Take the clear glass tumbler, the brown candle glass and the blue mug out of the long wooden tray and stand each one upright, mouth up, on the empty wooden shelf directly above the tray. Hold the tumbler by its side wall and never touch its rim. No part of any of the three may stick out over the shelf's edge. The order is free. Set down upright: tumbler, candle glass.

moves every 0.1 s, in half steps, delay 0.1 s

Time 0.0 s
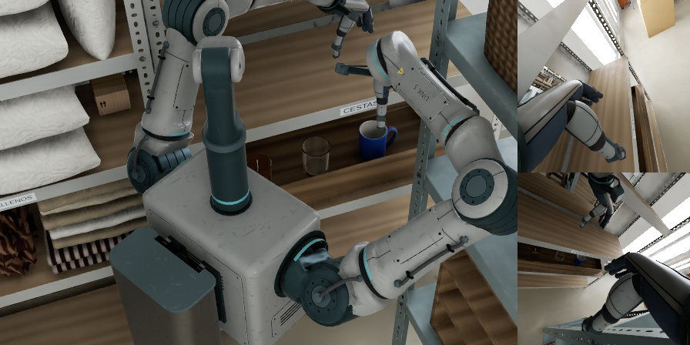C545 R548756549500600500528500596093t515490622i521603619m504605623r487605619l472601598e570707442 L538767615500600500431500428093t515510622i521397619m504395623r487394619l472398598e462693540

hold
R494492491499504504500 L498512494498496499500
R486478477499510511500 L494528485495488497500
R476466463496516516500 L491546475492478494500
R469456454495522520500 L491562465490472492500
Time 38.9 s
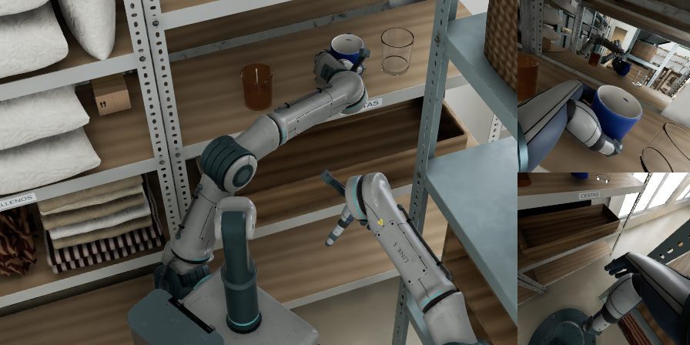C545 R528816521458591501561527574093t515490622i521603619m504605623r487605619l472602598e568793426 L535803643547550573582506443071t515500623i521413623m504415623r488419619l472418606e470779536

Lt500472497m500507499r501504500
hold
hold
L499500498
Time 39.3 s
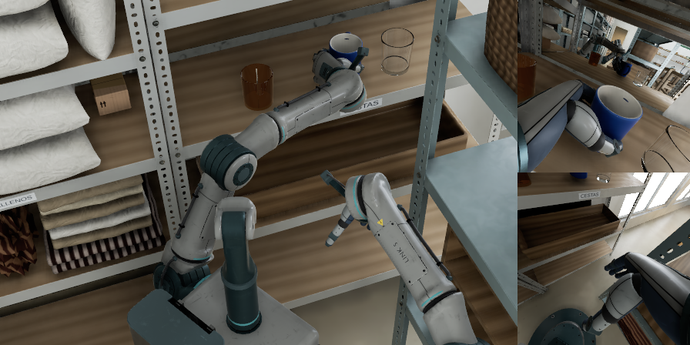C545 R528816521458591501561527574093t515490622i521603619m504605623r487605619l472602598e568793426 L535804644547550573582506443071t515500623i521413623m503415623r488418619l472418606e470780537

L499510498
L499518498501500498500
L500520500
L500514500500500500500t501479499i500512501m500505500r500503500
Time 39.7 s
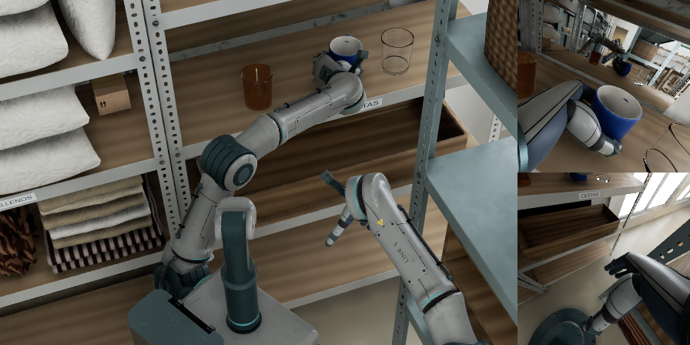C545 R528816521458591501561527574093t515490622i521603619m504605623r487605619l472602598e568793426 L535806644547550573582506443071t514500623i521413623m503415623r488418619l472418606e470780536

Lt500493500i500504500m500502500r500501500
Lt500501500i500499500m500499500r500499500l500499500
Lt500503500i500498500m500497500r500497500l500497499
Lt500505499i500496500m500495500r500495500l500495499
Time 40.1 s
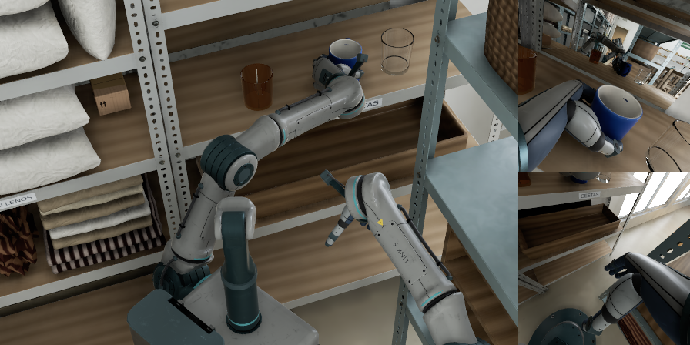C545 R528816521458591501561527574093t515490622i521603619m504605623r487605619l472602598e568793426 L535808644547550573582506443074t515501623i521410622m503414623r488417619l472418606e470780537

Lt500513498i500486496m500482500r500478500l500484494
Lt500510498i501484495r500483501
L499500498t501502499i501491497m501490499r500490500
L490498484t501499500i500497499m501495499r500494499l499493497
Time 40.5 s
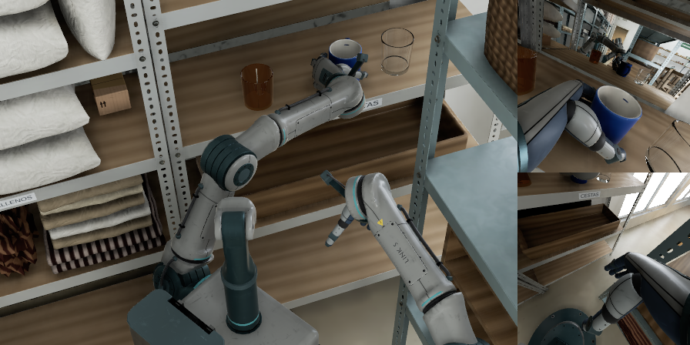C545 R528816521458591501561527574093t515490622i521603619m504605623r487605619l472602598e568793426 L535808644547550573582506443093t514513621i521396619m503397623r488399620l473403601e470780537

L479496466r500496499
L470494444i500501500m500498500
L466494428
L471494423t500499500
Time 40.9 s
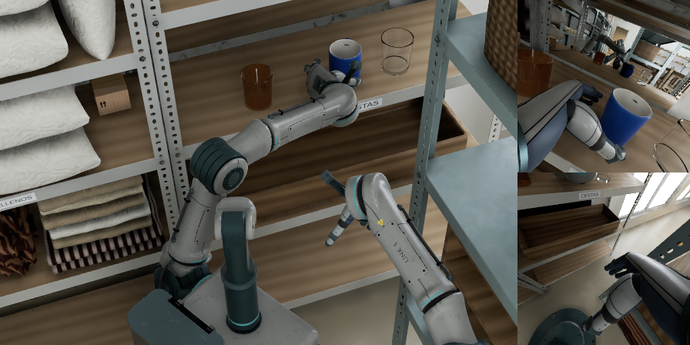C545 R528816521458591501561527574093t515490622i521603619m504605623r487605619l472602598e568793426 L530807635547549573582506443093t515511622i521396619m504395623r488395619l472398598e466776531

L482500426498498501500e431482506
L493500436e417492555
L493498452e436502554
L498498469e467504530
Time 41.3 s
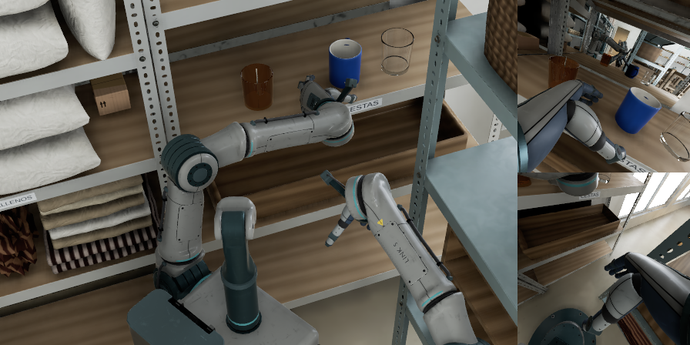C545 R528816521458591501561527574093t515490622i521603619m504605623r487605619l472602598e569793426 L527806619547549573582506443093t515510622i521397619m504395623r488395619l472398598e452772529

hold
hold
hold
hold
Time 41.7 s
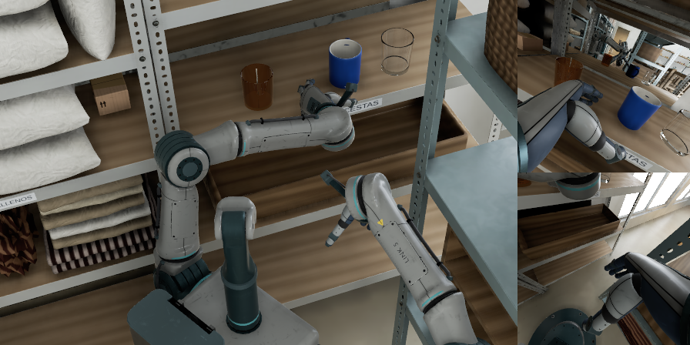C545 R528816521458591501561527574093t515490622i521603619m504605623r487605619l472602598e569793426 L527806616547550573582506443093t515510622i521397619m504395623r488395619l472398598e448772533

hold
hold
hold
hold
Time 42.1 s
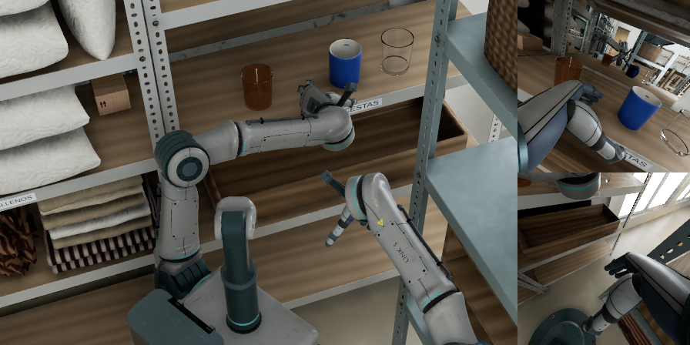C545 R528816521458591501561527574093t515490622i521603619m504605623r487605619l472602598e569793426 L527806617547550573582505443093t515510622i521397619m504395623r488395619l472398598e448772533

hold
hold
hold
hold
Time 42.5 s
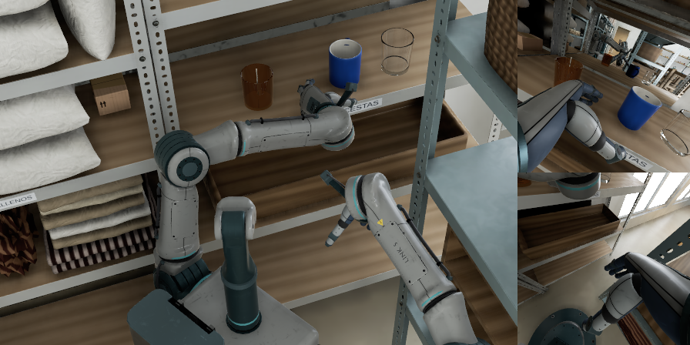C545 R528816521458591501561527574093t515490622i521603619m504605623r487605619l472602598e569793426 L527806617547550573582505443093t515510622i521397619m504395623r488395619l472398598e448772533

done
